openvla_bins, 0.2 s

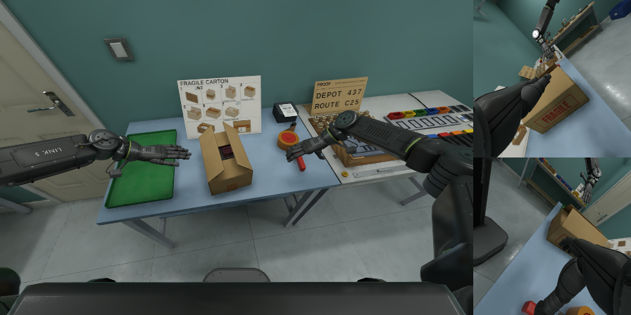R 279 13 675, 0 63 78, -100 5 -4, 81, tips 13 -31 89, 17 110 89, 3 111 91, -11 111 87, -26 105 70. L -245 36 600, 19 56 81, -92 38 -4, 25, tips 47 -87 63, 22 -120 81, 4 -128 87, -14 -122 82, -33 -103 72. Base. Head 0 52. Camera 1529, 0 -61 -79

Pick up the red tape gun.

127 128 126 128 128 128 255 128 128 128 128 128 128 128 128 128 128 128 128 128 128 128 127 129 127 128 128 128 78 128 128 128 128 128 128 128 129 129 128 128 128 128 128 128 135 126 128 128 128
